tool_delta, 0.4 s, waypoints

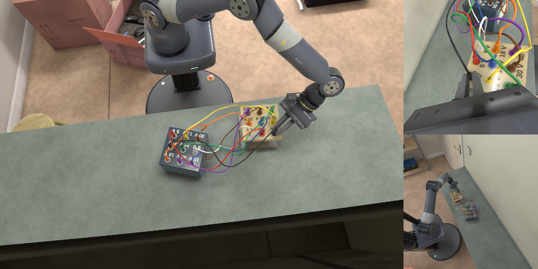R 196 849 337, -56 75 -35, -53 0 85, 10. Base. Camera 968, -7 93 36, 100 8 0

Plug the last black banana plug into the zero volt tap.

R501500499500501500516 B500500500
